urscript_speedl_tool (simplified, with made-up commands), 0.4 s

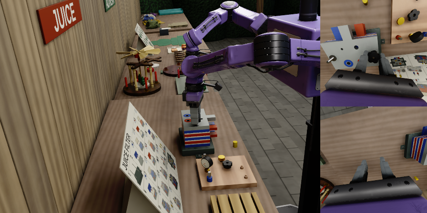R 121 516 1458, -1 100 0, 1 0 -100, 38. L 94 550 1118, 0 100 0, -29 0 -96, 34. Base. Camera 1548, -3 40 92, 100 8 0

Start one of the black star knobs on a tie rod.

right: speedl(in_tool([0.000, 0.000, 0.000, 0.00, 0.00, 0.00]), a=5)
right: rq_move(153)
left: speedl(in_tool([0.002, -0.001, 0.000, 0.00, 0.00, 0.00]), a=5)
left: rq_move(134)
set_base([0.000, 0.000, 0.000])
